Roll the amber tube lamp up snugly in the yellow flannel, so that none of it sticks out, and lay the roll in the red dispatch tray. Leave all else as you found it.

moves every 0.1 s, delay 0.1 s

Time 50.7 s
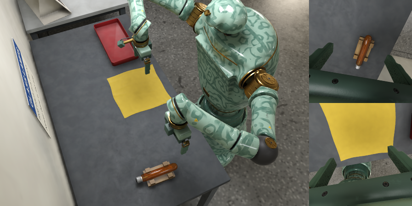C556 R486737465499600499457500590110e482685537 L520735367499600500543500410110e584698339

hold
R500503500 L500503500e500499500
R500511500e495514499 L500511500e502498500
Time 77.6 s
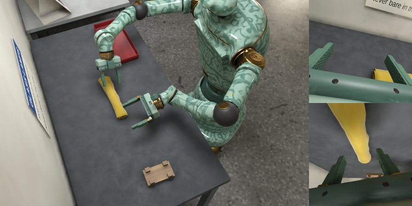C556 R450765453511581442588519543064e481729546 L470759407410521463462500592110e567716384

hold
R500499499
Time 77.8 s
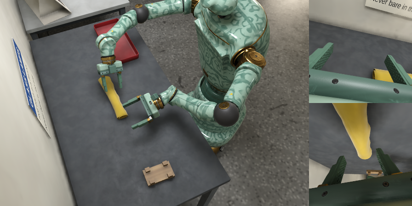C556 R451765450511579440588520543064e482729545 L470760407410521462462500592110e567716384

R501499500499500501500
R501499500 L501499500
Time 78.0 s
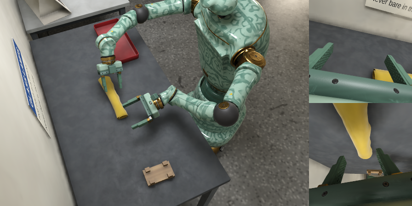C556 R451765450511579440588521543064e482730545 L470759407410521462462500592110e567716384

hold
hold
hold
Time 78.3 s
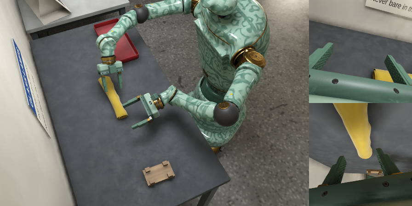C556 R451765450510579440588521543064e482730545 L470759407410521462462500592110e567716384

R498522498
R496543496500501500500
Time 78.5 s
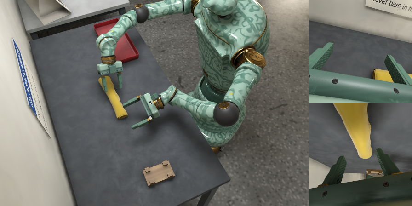C556 R450769450510579440588521542064e482731544 L470759407410520462462500592110e567716384

R497539496
R498521498
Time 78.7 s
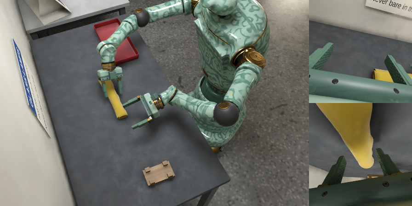C556 R449778448510579440588521542064e483736543 L470760407410521462462500592110e567716384

R499508500
hold
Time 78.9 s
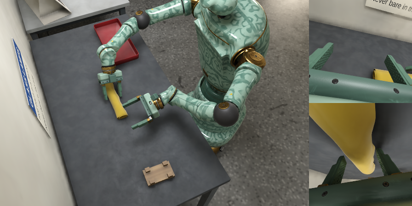C556 R449781448510579439588521542064e483737542 L470759407410521462462500592110e567716384

hold
R501499500500500500467
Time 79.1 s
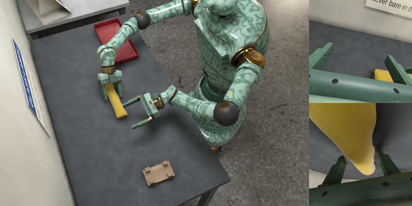C556 R449781448510579439588521542064e483737542 L470759407410521462462500592110e567716384

hold
hold
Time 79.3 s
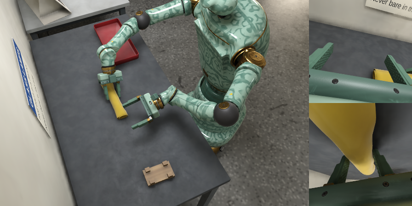C556 R449781448510579439588521542037e483737542 L470759407410521462462500592110e567716384

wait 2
R500499501500500500494
hold
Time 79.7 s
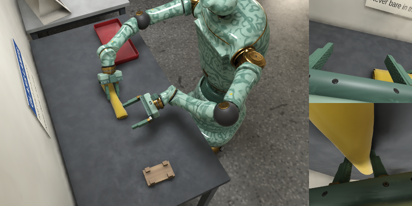C556 R449781448510579440588521542037e483737542 L470759407410521462462500592110e567716384

hold
R501499500
R501496500
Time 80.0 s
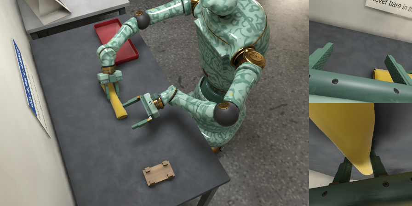C556 R449781448510579440588521542037e483737542 L470759407410521462462500592110e567716384

R504478503501500499500
R506460509501500498500
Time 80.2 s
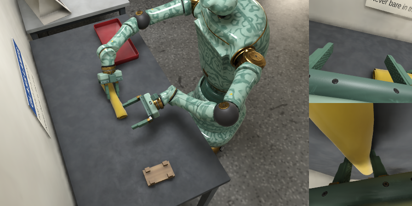C556 R449777449511579440589520542037e483735543 L470760407410521462462500592110e567716384

R504458521501500498500
R500468534501500497500
